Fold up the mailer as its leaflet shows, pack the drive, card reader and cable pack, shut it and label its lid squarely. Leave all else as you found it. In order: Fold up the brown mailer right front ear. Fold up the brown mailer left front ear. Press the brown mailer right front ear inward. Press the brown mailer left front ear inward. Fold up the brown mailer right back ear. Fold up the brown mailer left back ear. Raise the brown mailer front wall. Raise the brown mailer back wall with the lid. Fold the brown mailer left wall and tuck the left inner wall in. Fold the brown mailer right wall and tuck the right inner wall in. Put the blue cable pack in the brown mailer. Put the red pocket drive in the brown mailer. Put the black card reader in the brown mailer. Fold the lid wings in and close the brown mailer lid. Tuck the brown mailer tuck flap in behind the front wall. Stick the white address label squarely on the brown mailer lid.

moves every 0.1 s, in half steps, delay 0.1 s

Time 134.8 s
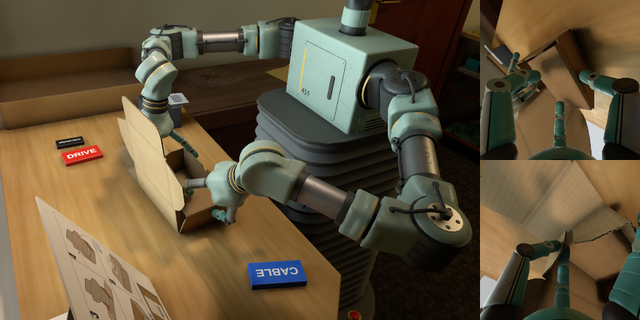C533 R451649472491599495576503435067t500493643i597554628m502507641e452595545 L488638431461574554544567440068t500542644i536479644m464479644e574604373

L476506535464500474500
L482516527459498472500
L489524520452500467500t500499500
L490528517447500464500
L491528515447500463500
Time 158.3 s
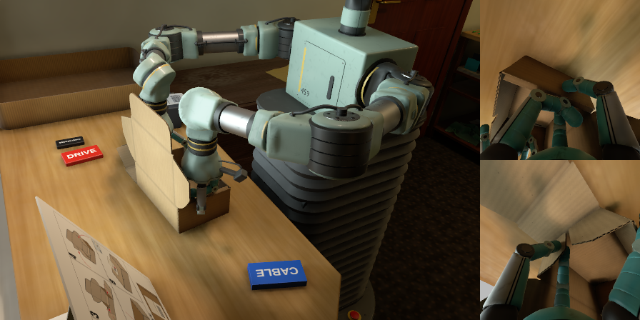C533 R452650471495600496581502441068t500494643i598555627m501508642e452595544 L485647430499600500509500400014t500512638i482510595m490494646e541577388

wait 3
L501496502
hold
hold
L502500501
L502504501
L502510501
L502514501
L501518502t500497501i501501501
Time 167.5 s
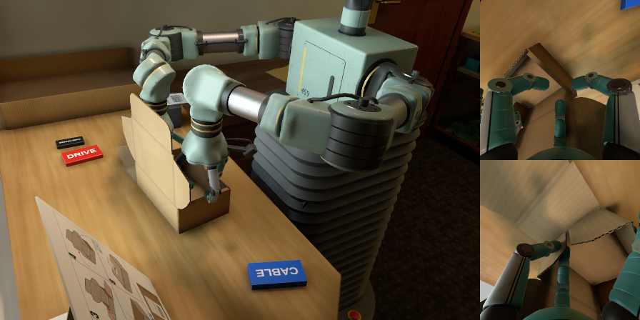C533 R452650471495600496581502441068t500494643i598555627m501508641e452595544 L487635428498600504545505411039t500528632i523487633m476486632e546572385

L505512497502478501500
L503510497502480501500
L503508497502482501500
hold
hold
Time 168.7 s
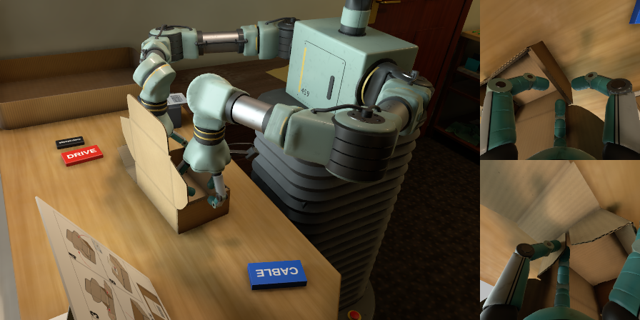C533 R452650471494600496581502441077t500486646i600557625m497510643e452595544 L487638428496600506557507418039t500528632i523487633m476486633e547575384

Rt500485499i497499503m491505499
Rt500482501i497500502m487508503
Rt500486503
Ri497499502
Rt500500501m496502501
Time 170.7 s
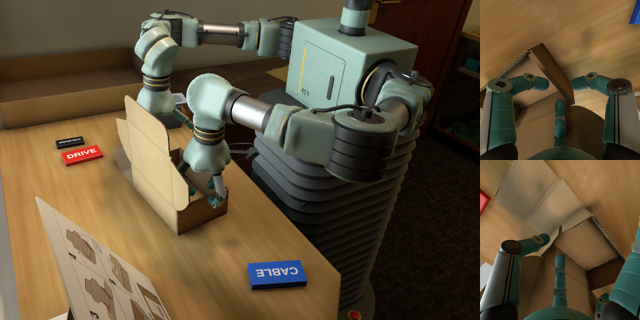C533 R453632472494600496581503441094t500473647i597556627m477514647e452583544 L487638428496600506557507418038t500528632i523487633m476486632e547575384

hold
Ri501501499
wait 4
R503496503
hold
R503496503
hold
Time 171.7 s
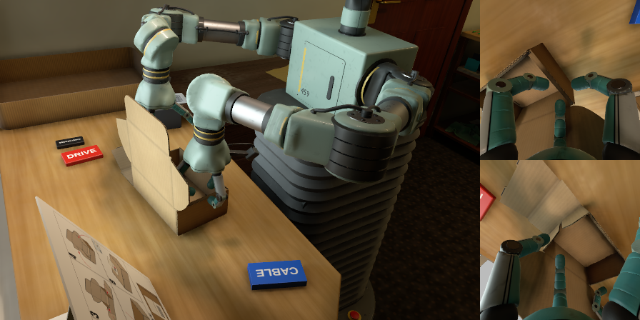C533 R453630473494600496581503441095t500473647i598557627m477514647e452582544 L487638428496600506557507418038t500528632i523487633m476486632e547575384

hold
R497498511499502498500t500490494i466480520m492504490
R491500519499506496500t500494489i463478520m495502486
R485504531498510494500t500497486
R481506536497512495500t500504491i482489504m498502495
R478506541497514495500i487493501m502499498
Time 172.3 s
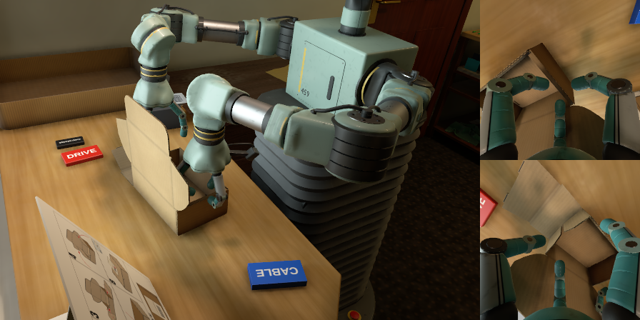C533 R451631476496600496578500438073t500469634i561535646m473515633e451583548 L487638427496600506557507418038t500528632i523487633m476486632e547575384

R474506542496514493500t500503499i489494500
R474506544498514492500i489494500
R474506544498514492500i489494500
R476506544498514492500i489494500
R476506544496514493500t500497503i489494499
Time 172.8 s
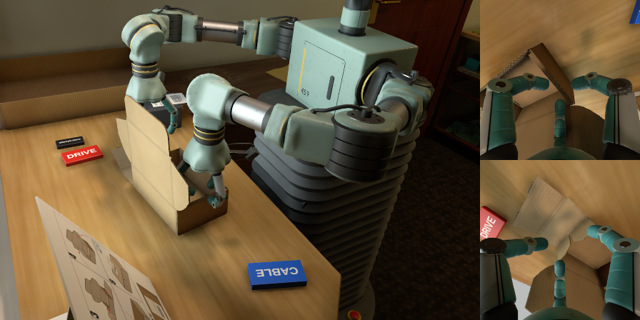C533 R446632484501600494572495431056t500472633i545526646m475514633e451585557 L487638428496600506557507418038t500528632i523487633m476486632e547575384

R476506544497514495500t500490507i490494495
R474506544497514495500t500490507i490494491
R476506544498514494500i488493488
R476508544498514492500i490494491
R476508542498514492500t500510494i493496500m508496496
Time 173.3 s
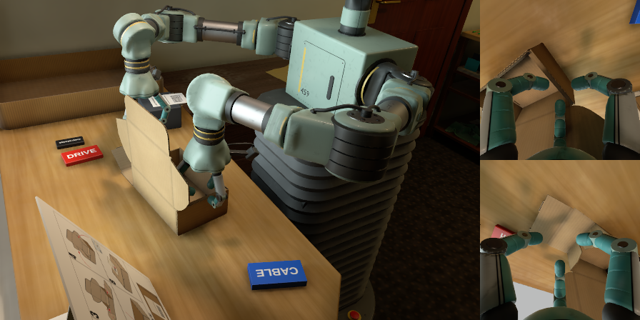C533 R441634493505600491564491424050t500461640i528516635m475514633e451588566 L487638428496600506557507418038t500528632i523487633m476486632e547575384

R476508542496514493500t500505495i499499498m501500500
R477504537497514495500t500506493i499499498m499501500
R482504532497512497500t500502497i501500497m496502502
R489502522t500503498i499500499
R497500511499504498500t500501500i496498498m503498499
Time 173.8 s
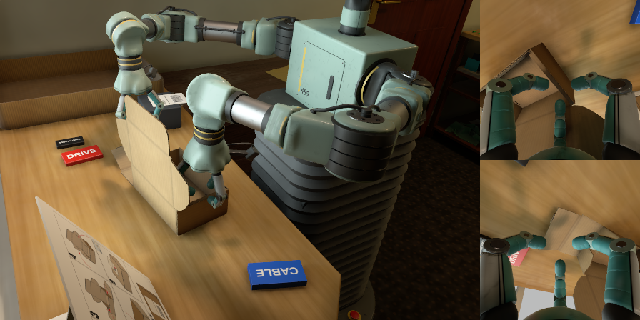C533 R436636500507599489557487419042t500470633i526515633m476514632e452590573 L487638428496600506557507418038t500528632i523487633m476486632e547575384

Rt500508497i485492492m513492493
Rt500501500i500499500m499500500
Ri503502502m496502502
hold
L502500501500498500500
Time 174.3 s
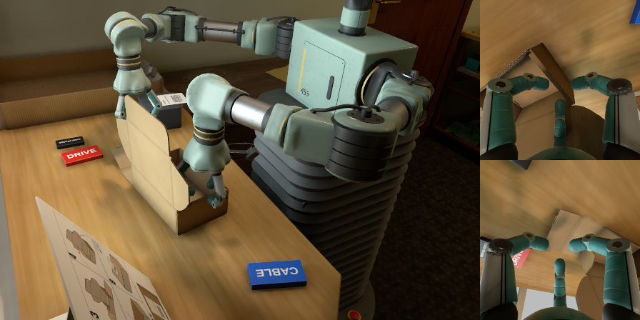C533 R436636500508599489557486419038t500472633i523513632m477513632e452590573 L487638428496600506557507418038t500528632i523487633m476486632e547575384

L506506500500492500500
L509512502500488500500
Ri501500500 L508518500
L506520500
L504522499500496500500
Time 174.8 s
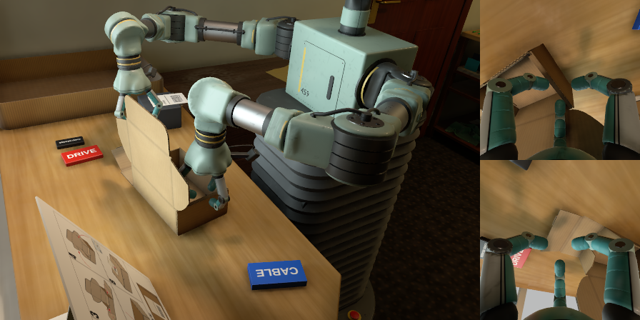C533 R436636500508599489557486419041t500471633i524514633m475514633e452590573 L488641428496600505561507421038t500528632i523487633m476486632e548577383

L504522501
L502520501
L502518501
R502498501 L502520499i501499501
L504524499m500499502
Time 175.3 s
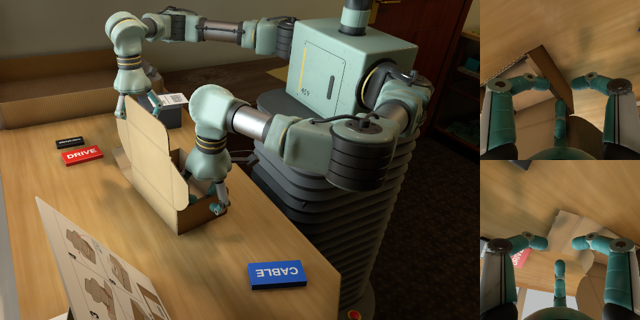C533 R436636500508599489557486419041t500471633i525514633m475514633e452590573 L488643428495600506562508422038t500527632i523487630m476487630e547579383

L503526497
L503528497i501498503
Li501498504m500499504
Li501498505
L506520498i501498506m499498505
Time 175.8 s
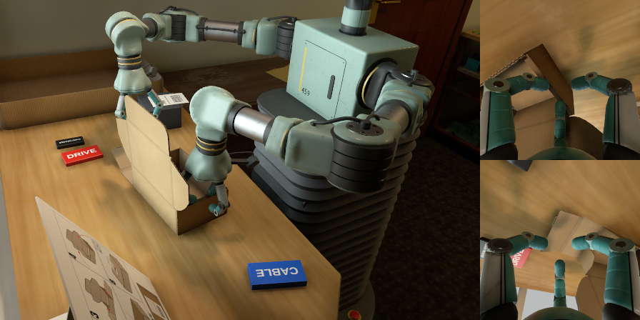C533 R436636500508599489557486419041t500471633i525514633m475514633e452590573 L488644428494600506562508422038t500527632i524487630m477487630e548580383

L506516498i501497506m499498505
Li501497506m499498506
Li502497506m499497506
Li502497506
Li502496506m498497505
hold
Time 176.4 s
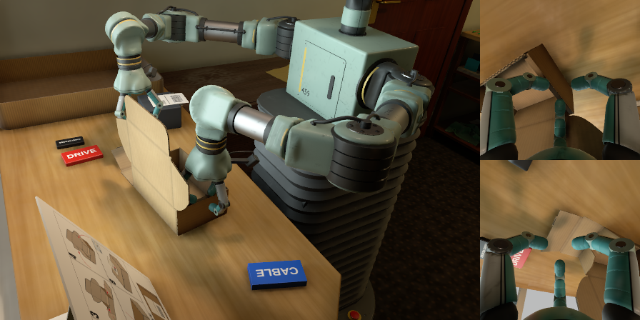C533 R436636500508599489557486419041t500471633i525514633m475514633e452590573 L488643428494600506562508422038t500527632i523487632m477487632e548579383

Lm497497505
R499504498500498500500
R491534490500494500500
R483568482500490500500 Li503495506m497496505
R480598478500490500500 L504522499
R485608481500492500500 Lm496496504
R493598488 Li504495505
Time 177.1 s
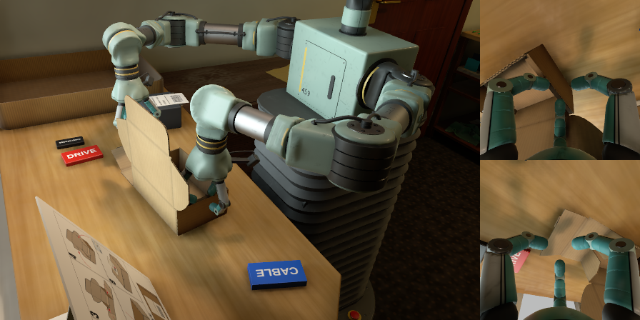C533 R434646498509599489560486421041t500471633i525514633m475514633e452597570 L488643428494600506562508422038t500527632i523487633m477487633e548579383

R501578489496498499500
R512550482493498496500
R519526476488500493500 Li505495505
R523508471487500489500
R527502468487500489500 Lm495496504
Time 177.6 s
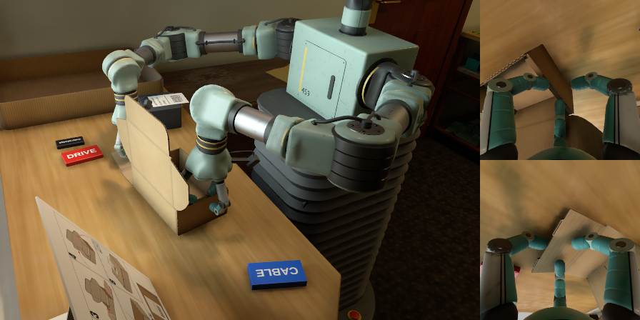C533 R435659495511598485561481423041t500470633i524514632m476514632e453605569 L488643428494600506562508422038t500527632i523487632m477486633e548579383

R525498469489500490500t500502499
R522494473490500492500
R517482479 Li506495505
R516472481495500495500
R516462481495500495500 Li506495506
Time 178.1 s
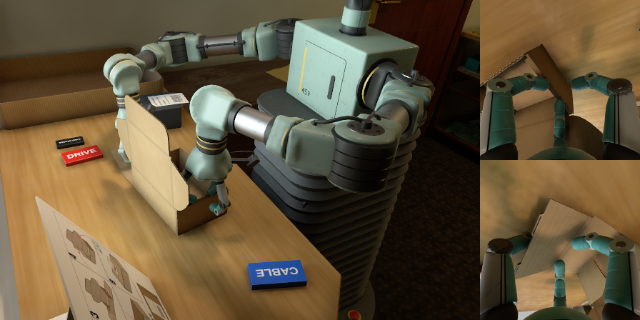C533 R439658489517596478560472425040t500472633i525514633m475514633e453606568 L488643428495600506562508422038t500527632i523486632m477486632e548579383

R516456481495500495500 Lm494496505
R517452479495500495500
R520446476495500495500
R524444473
R527444470495500497500 Li507494506m493496505
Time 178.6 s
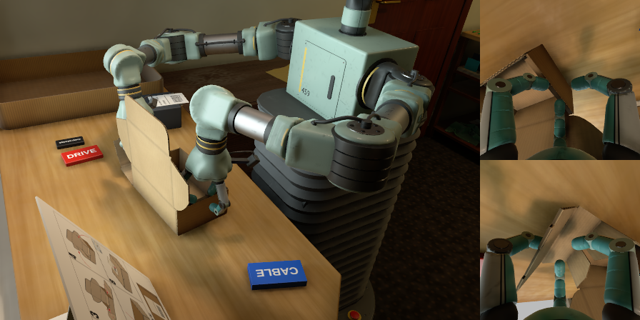C533 R443648485520595475559468426041t500471633i525514633m475514633e452603566 L488643428495600506562508422038t500527632i523486632m477486632e548579383

R530446465
R533450462
R537456459
R538464457
R538470457502500499500t500502500 Lm492496505
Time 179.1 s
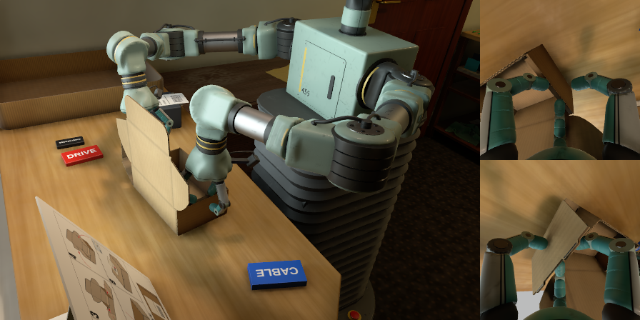C533 R449639478521594473558466426041t500471633i525514633m475514633e451599560 L488643428495600506562508422038t500527632i523486632m477486632e548579383

R538476457502500501500 Li508494506
R535484460505500503500
R531490463
R522494473503500503500
Li509494507
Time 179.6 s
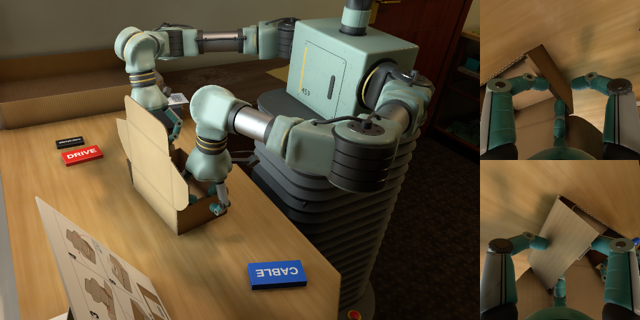C533 R455635470520595475559468426040t500472633i525514633m475514633e451597552 L488643428494600506562508422038t500527632i523486632m477486632e548579383

Lm491497505
hold
hold
hold
Rt500499500
R499500498 Li510494507
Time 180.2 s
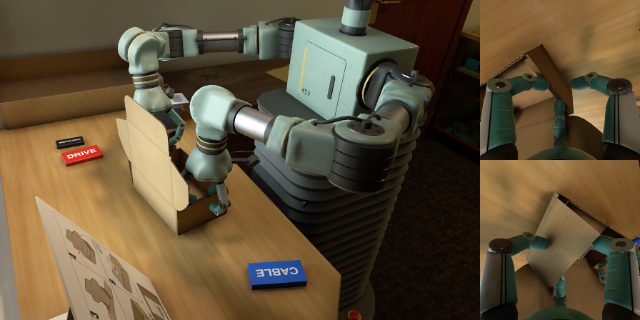C533 R456635469519595476559469425040t500472633i525514633m475514633e451597551 L488643428495600506562508422038t500527632i523486632m477486632e548579383

Lm490497505
hold
hold
R518488474502500501500t500494503i507504505m493504505 Lm490497506
R535480453t500486511i512507512m488507512 Li511494508
R545488443505500505500t500483511
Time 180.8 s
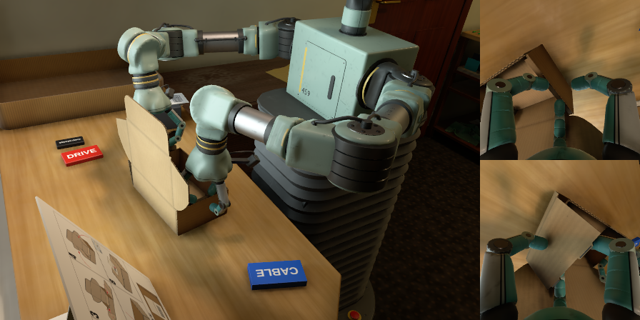C533 R457635468519595476559470425047t500469634i527516635m472516635e451596548 L488643428495600506562508422038t500527632i523486632m477486632e548579383

R540504450508500506500t500489507
R531518463508500506500 Lm489497506
R524526473505500505500t500505497 Li512494507
R516526481t500508496
R508520492t500507497
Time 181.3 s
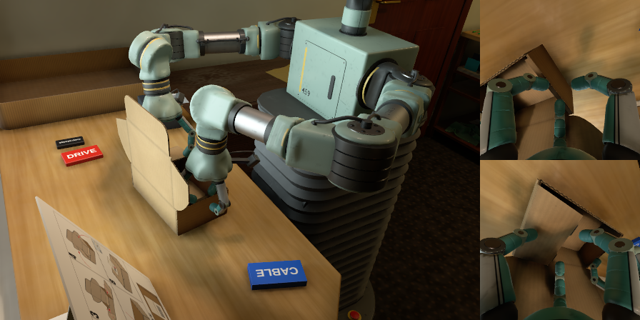C533 R464636459515597481560476424068t500458641i537521645m463521645e453595538 L488643428495600506562508422038t500527632i523486632m477486632e548579383

R499498502t500504500
R488476516 Li513494508
R469460539t500501502
R449456565t500500503 Li513494507
R429460589499500498500t500498503
